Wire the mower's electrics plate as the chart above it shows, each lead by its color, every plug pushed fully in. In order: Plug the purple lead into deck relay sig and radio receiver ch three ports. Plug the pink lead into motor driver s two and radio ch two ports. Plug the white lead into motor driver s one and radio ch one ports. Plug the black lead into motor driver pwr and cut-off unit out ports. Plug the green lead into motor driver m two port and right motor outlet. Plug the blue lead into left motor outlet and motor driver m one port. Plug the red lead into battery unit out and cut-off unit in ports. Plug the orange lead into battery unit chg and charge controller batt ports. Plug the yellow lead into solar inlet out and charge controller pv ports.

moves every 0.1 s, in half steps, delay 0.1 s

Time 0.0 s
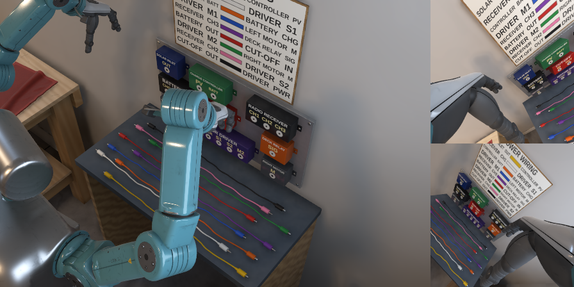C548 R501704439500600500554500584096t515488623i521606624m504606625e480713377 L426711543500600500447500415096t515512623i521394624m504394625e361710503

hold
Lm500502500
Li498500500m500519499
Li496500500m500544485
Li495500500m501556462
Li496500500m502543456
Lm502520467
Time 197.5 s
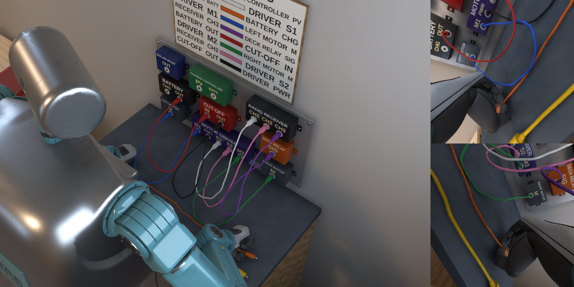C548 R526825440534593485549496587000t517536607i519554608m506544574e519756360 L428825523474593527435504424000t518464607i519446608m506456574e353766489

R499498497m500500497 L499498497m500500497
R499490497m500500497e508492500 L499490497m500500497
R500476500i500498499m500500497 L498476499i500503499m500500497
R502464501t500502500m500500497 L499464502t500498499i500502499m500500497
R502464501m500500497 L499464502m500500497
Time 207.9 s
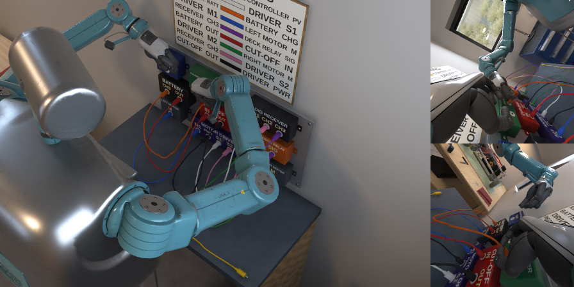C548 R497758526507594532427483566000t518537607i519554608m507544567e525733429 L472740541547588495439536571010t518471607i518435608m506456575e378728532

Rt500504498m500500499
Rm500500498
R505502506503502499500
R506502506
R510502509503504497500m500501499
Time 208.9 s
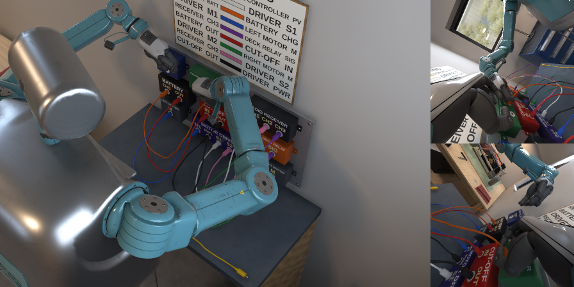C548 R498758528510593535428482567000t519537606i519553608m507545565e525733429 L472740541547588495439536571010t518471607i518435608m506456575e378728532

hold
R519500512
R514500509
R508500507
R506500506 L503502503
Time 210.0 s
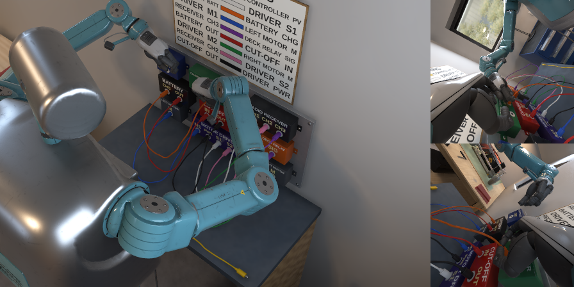C548 R498758528510593535428482567000t519536606i519553608m507545565e525733429 L471740540547588497438536570010t518471607i518435608m506456575e376728532

R503492503t499493501i498511500m500498506 L428550467500456506500
R499482497t499493501i498511501m500498504 L420562467500448506500
R491474487t500497499m499501503 L423570472500448508500
R497466468500504500500t500499499i500502500 L436568478500454508500
R511462451500510500500 L450562487498462506500
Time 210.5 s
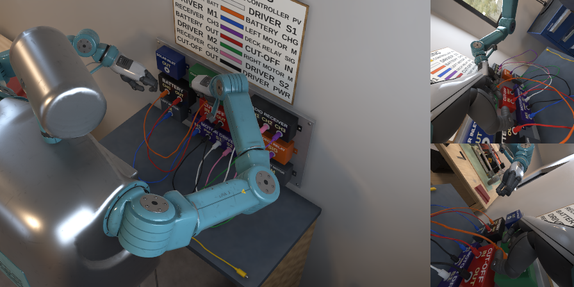C548 R498755527511593535428483568010t518529607i517565608m507542572e526732428 L453754533539591515413531539010t518471607i518435608m506456575e345726524

R535466429500520500500i500499500 L456562493498464506500
R554472412499528502500 L458566495500464506500
R568480402501532503500 L461566498500464506500
R571492399499534502500e539496393 L464564501500464508500
R571504400499534502500 L466564502500464508500
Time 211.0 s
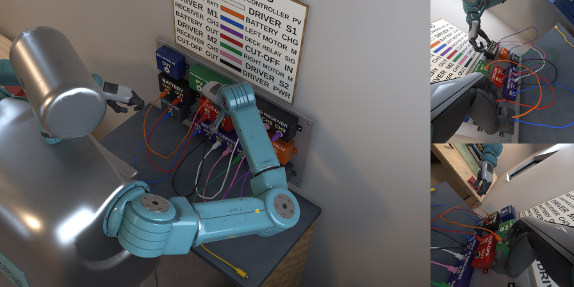C548 R509746507517593534443481580011t518529606i517565608m506544574e536733410 L440772531527593526404526507010t518471607i518435608m506456575e333723517

R568514402499534502500 L466564502500464508500
R564528402497536501500 L466564500500464508500
R561538406497538501500 L469562499501464509500e498548472
R554548408496536501500 L470558495501466509500
R549556410496536501500 L471554491501466509500
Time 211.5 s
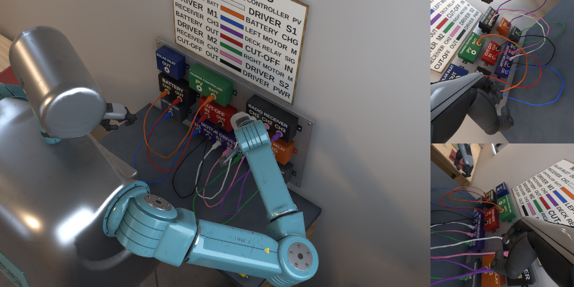C548 R527751481525593526473481594011t518529606i517565608m506544574e541732380 L430789531510594531405519475010t518471607i518435608m506456575e331734510

R544566413496536501500 L472550489501466509500
R535576414496538501500 L471546485501468511500
R527582418496538501500 L473540479501468511500
R518588422494538500500 L472534475499468510500
R507592425491538501500 L471526466499468510500
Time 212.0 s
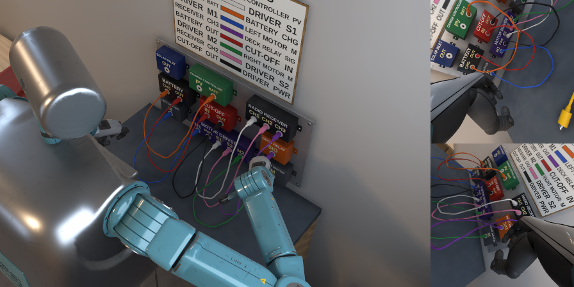C548 R538770457531594513507484599011t518529606i517565608m506544574e537728356 L422802527493594532416511447010t518471607i518435608m506456575e332747499

R495594429491540501500 L473520460501468511500
R479594433492540500500 L475518459501472509500
R465590437490540497500 L481518461501478509500
R446580444489540496500 L489522469502484507500
R436570451489538496500e449576509 L496526478501490504500
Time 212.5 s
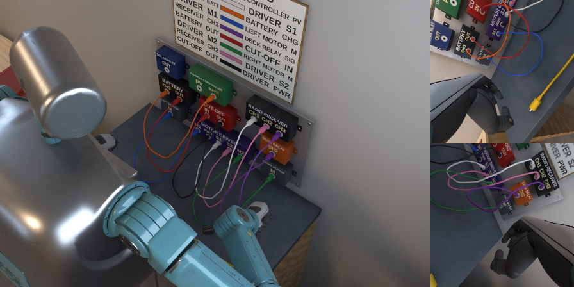C548 R535795437532594494541491591011t518529606i517565608m506544574e529736348 L415808517477593528432505427010t518471607i518435608m506456575e336758487

R436560463490532497500 L500528487
R445554475492524498500 L504524493
R464548487494514498500 L505518497
R485542495 L503512499
R496530499 L500508500
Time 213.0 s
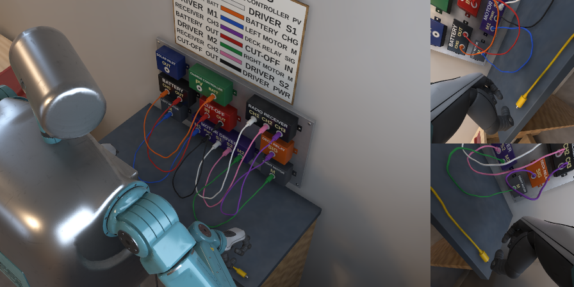C548 R521811427531593479563496577011t518529606i517565608m506544574e516753350 L415814514474593527435504424010t518471607i518435608m506456575e338761483

R498518499 L500506500
R500510500
hold
hold
R500500500500502500500 L500500500500498500500
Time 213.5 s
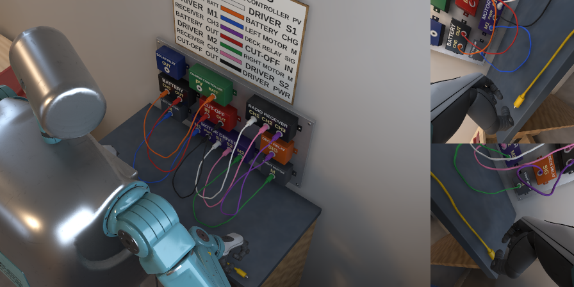C548 R520816427531593479563497577011t518529606i517565608m506544574e514755351 L415816514474593527435504424010t518471607i518435608m506456575e338761482

hold
L500500500500500500500
L500502500
R500506500500498500500 L500512500
R501512498 L501524498
R503522497500498500500 L506530495500498500500
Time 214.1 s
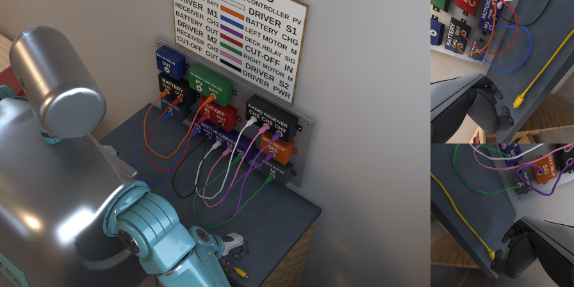C548 R520816427531593479564497577011t518529606i517565608m506544574e514755351 L415817514474593527436504424010t518471607i518435608m506456575e338762482

R503528497500496500500 L509532492e516512495
R501528498 L517524484
R500524500 L525512480
R500520500 L525506480
R500514500 L519506485
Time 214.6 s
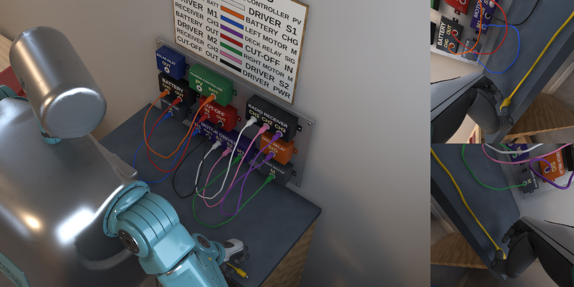C548 R521822427532593479562497578011t518529606i517565608m506544574e513756351 L418823511473593527436504423010t518471607i518435608m506456575e343765479

R500510500 L511508491
R500508500 L503508497
L500506500
R500504500 L500506500
Ri500499500
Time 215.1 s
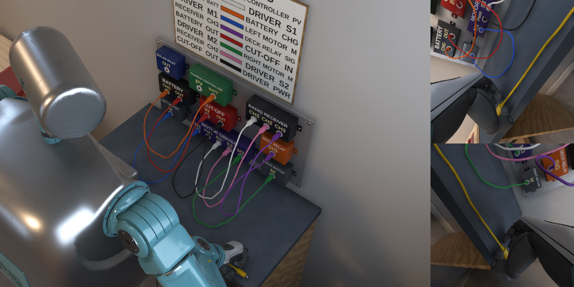C548 R521825427532593479562497578010t518529606i517565608m506544574e512757351 L421825509474593527436504423010t517471606i518435608m506456575e345767478

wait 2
Rt500505500i501495500 Lt501496500i501505500
L500504500499500502500
Li500505500
Ri500495500 Lt500497500i500505500
hold
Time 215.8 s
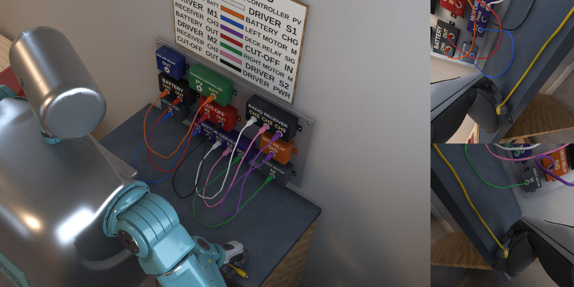C548 R521825427532593479562496578004t517533606i518561607m506544574e512757351 L421825509473593527436504423005t517468606i518439607m506456575e346767478

Rt500501501i500496501 Li500504500
Rt500502501i500496501 Lt500498500i500504500
Rt500503500i500496500 Li500504501
Ri501495500 Lt500497501i500504501
Rt501503500i501495500 Lt500497501i500504501
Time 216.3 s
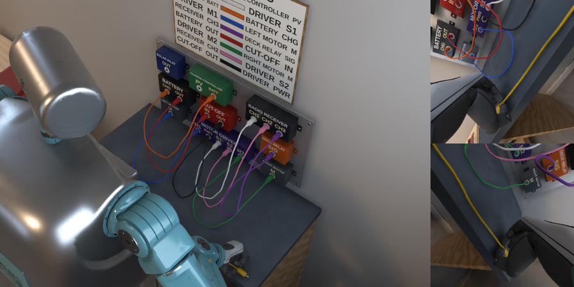C548 R521825427532593479562496578000t517536606i518557608m506544574e512757351 L421825509473593527436504423000t517464606i519444607m506456575e346767478

R499504497t500498500i500500501 Lt501501500i500501500
Rt501501499i500498499m500500499 Lt501498498i501503498m500500498
Rt500503498i500497498m500500497 Lt501496498i501504498m500500497
Rt501504498 Lm500500497
R499500497m500500497 L498500499m500500497
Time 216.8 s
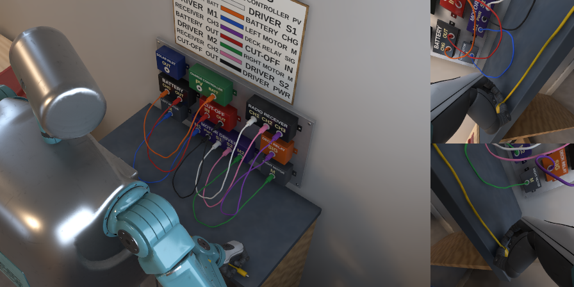C548 R521825427532593479562496578000t517536606i519554607m506544573e512757351 L421825509473593527436504423000t517463606i519446607m506456573e346768478

R499494497m500500497 L498496499m500500497
R501482498t500502499m500500497 L498484499
R500468500t500501500i500499500m500500497 L498468499t500498499i500503499m500500497
R500464500e515486498 L500464500m500500497
R500468500 L500468500m500500498
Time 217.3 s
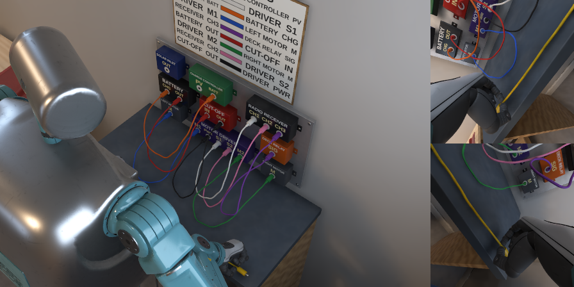C548 R521821426531593479562497578000t518536606i519554607m506544568e513756350 L421821508473593526436503423000t517463606i519446608m506456569e345767478

R502476501t500502499i500498499 L500476500
Lm500500501
hold
hold
hold
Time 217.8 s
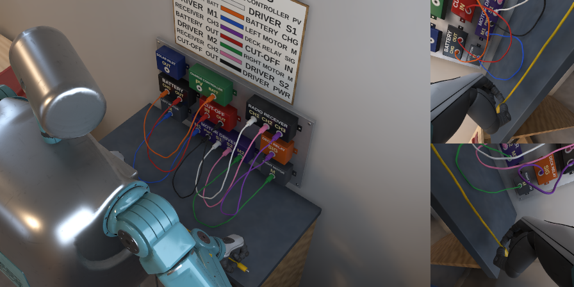C548 R521816427531593479562497578000t518536606i519554608m506544567e515754350 L421816508473593526436503423000t517464607i519446608m506456568e345767478

R513488506501496503500 L505496518500504500500
R531474516503490503500 L509488538498510499500
R554452529507482504500 L515474565499520497500e491472564
R574432540509476505500 L518460585499530497500
R578414547508472507500 L522438591499540497500
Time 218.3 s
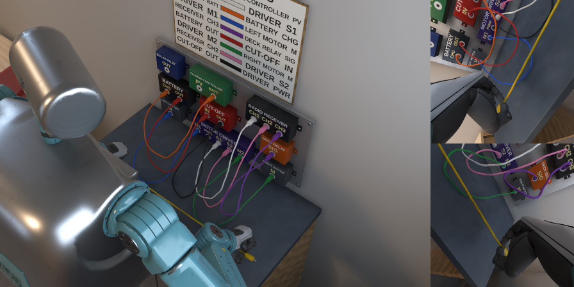C548 R527809432530594486554495584000t520536606i519554607m506544567e520749350 L424813517477593528428503431000t520463606i519446608m506456568e344764485

R574404550511468505500i500498500 L521420586499544497500t498497499
R563400553513466506500t498503499m500500499 L515414572499544497500m500500499
R548398555513466506500i501496499 L512418556499540497500t497497499i500504499m500500498
R526398558513464504500m500501498 L512422543501540498500i501505499
R506398563515464505500 L515424534501540496500m500499498
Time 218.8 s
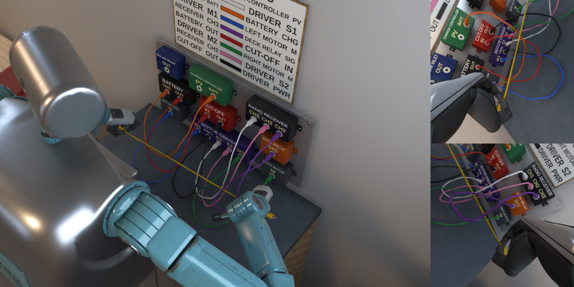C548 R538783450524597505526488596000t521538605i519555607m506544567e533732352 L433791532493595532407505463000t521461605i519444608m506456567e341749506

R484402566515464505500i500496499 L520428525499540496500
R464406570517462505500 L524430518497540495500
R445412575517462505500 L529434513495542494500
R439418575515464505500 L529440513498542493500
R433426574515464505500t499501500i500498499 L531446514498542493500
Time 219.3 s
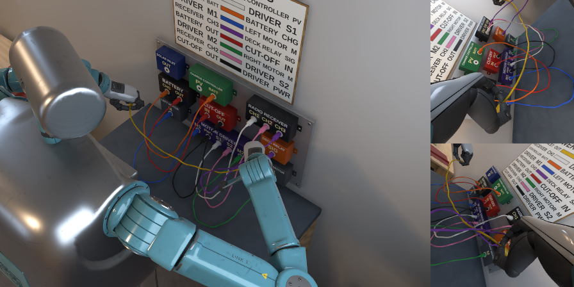C548 R529758469515596526494475597000t518537606i519554608m506545565e539729362 L440773538508595531400509500000t518463606i519446608m506455565e340733517

R427432574516464503500m500499501 L531450514498542493500
R423438574514466502500m500499502e510508589 L531456516498542493500
R423442574514466502500e505504594 L530464520499542496500m500500499
R421446578514464502500 L531470522499542496500
R421452580515462500500 L531476522500540494500
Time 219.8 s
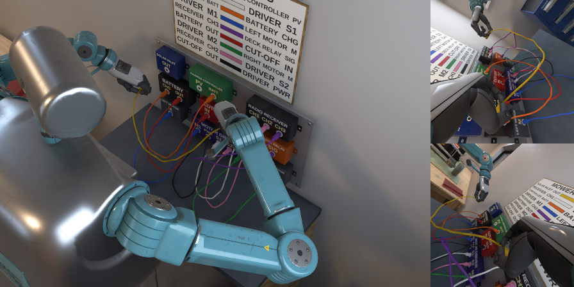C548 R508741489502592540465463586000t517537606i519554608m506544567e541732385 L448761542524594523408514537000t518463606i519446608m506455565e347729524

R421460585516460501500 L530484526500534494500
R422468589516460501500 L527490527499526496500
R429478593515458500500 L526496525501518498500
R437488596515456498500 L524500524
R452496588515460498500t501502499i501497499m500500501 L519502520500502500500
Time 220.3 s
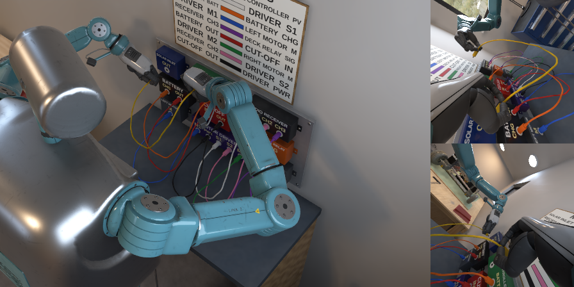C548 R487732514484586549436453561000t517537606i519554608m506544567e535732413 L456758549532593516421518559000t518463606i519446608m506455564e360732528

R465502571513468498500 L512502514t500498499m500500501
R482504545509480499500t501503499i501496498m500501500 L506502508i500503498m500501502
R493504521504490499500m500501498 L503500505502500501500m500501503
Rt500503499 L503500503
Rt500502499i500498498m500500499
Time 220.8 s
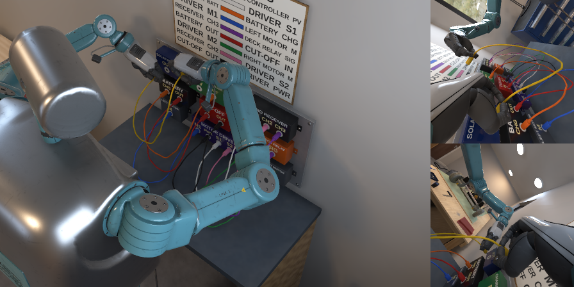C548 R480732527474582551425450542000t518537606i519554608m506544566e525731430 L459758552532593516421517559000t518463606i519446608m506456566e365732529

Rm500500501
R500500500
Rm500500502
hold
hold
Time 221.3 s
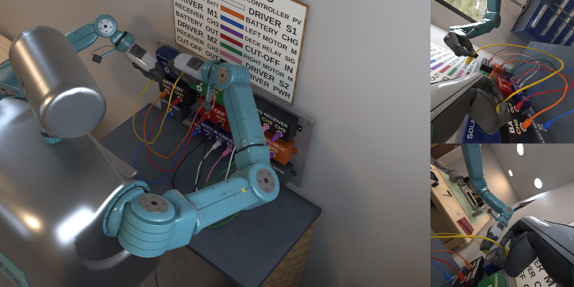C548 R480732527474582551425450542000t518537606i519554608m506544567e525731430 L459758552532593516421517559000t518463606i519446608m506456567e366732529

L501498503497500501500
L505498506
L508496507497500503500
L510496509497500503500
L510496509497500503500
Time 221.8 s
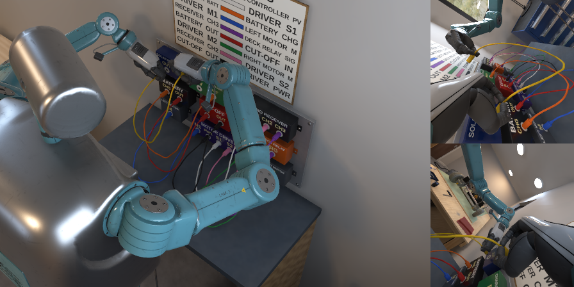C548 R480732527474582551425450542000t518537606i519554608m506544568e525731430 L460757553531594514421517559000t518463606i519446608m506456567e368732529

L508500509
L505500510
L506500508
L506500508
L505500510
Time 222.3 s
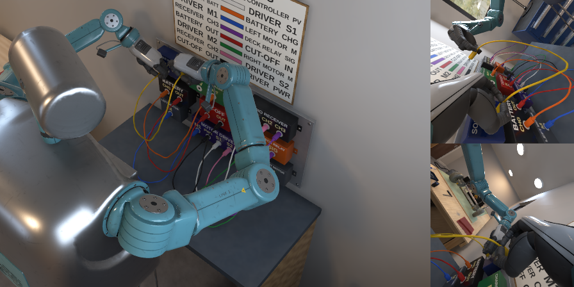C548 R480732527474582551425450542000t518537606i519554608m506544568e525731430 L462757555530595513421517559000t518463606i519446608m506456567e371731530

L505500510m500500501
Li501504498
Lt500497499m500500499
Lt500496499m500499498
hold
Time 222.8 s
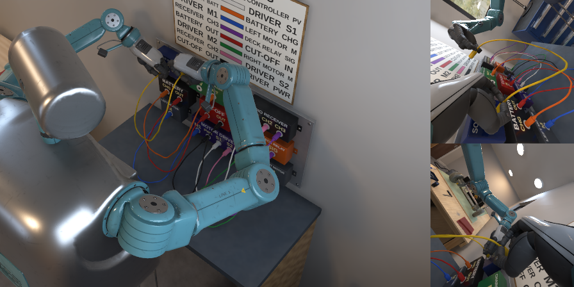C548 R480732527474582551425450542000t518537606i519554608m506544568e525731430 L462757556530595513421517559000t518463606i519446608m506456567e372731530

L504500508503498497500m500499498
L506502508506498494500
L507504511509496492500
L508504515508496494500
L510502522506498495500
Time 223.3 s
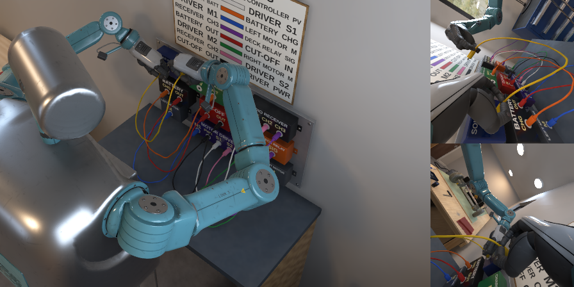C548 R479732526474582551425450542000t518537606i519554608m506544568e525731430 L462758556533593517421517558000t519463606i519446608m506455565e371732530

L513500525
L512498523
L510498522
L509500518
L505500510
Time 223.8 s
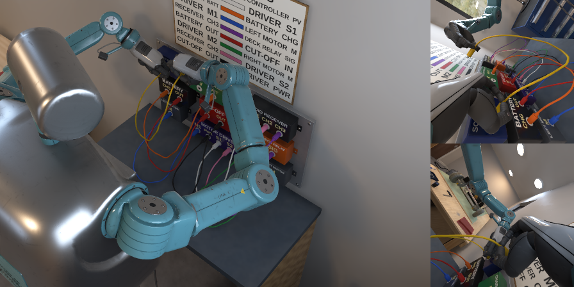C548 R479732526474582551425450542000t518537606i519554608m506544568e525731430 L463758557534592518421517559000t519463606i520446607m506455565e372733530

L504500508
L505500506
L505500506
L505500506
hold
